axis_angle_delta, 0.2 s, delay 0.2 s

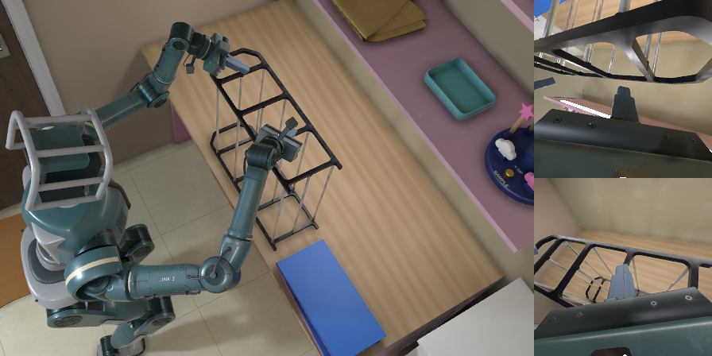R 631 -37 455, 67 51 -54, 61 -79 0, 0. L 585 213 453, 78 -37 -51, 43 90 0, 0. Base. Camera 153 -778 1728, 25 43 -87, 93 -36 8

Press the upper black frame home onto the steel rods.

right position: 3.8 -8.0 0.0; rotation: 0.00 -0.01 1.00 17.0; gripper: 0.0
left position: 0.6 -9.9 0.1; rotation: 0.12 0.08 -0.99 5.2; gripper: 0.0
